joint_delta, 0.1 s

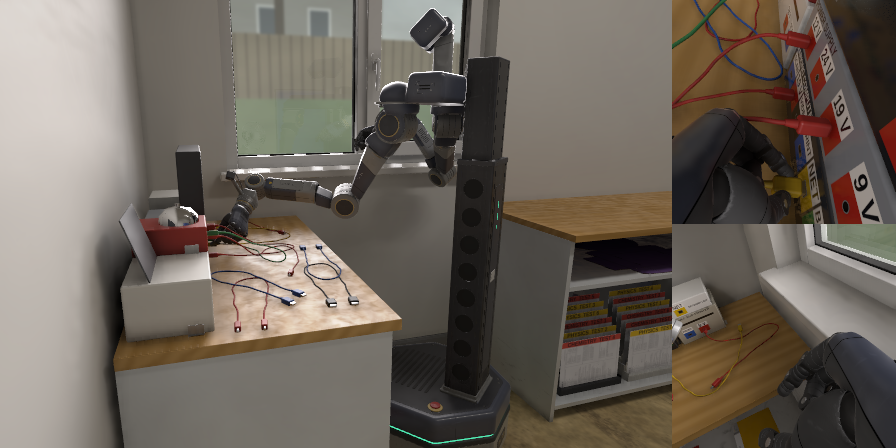R joints 63 48 -51 132 78 -86 57, 368 -97 1045, -10 73 -67, 99 13 0, 19, tips 15 23 125, 15 70 126, 6 43 74, -10 40 66, -21 39 60. L joints 2 39 30 60 -69 -79 150, 518 537 803, 47 63 -62, 87 -46 19, 0, tips 6 -40 121, 16 -62 126, 7 -45 63, -10 -43 56, -22 -42 51. Torso joints 522. Base. Camera -534 1446 1175, 54 -81 -23, -83 -55 0

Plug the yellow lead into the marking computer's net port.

R495503499498496502504501t500500500i500500500m500500500r500500500l500499499 L514519496464489513516500t514468484i508542476m500500500r500500500l500500500 B500500500
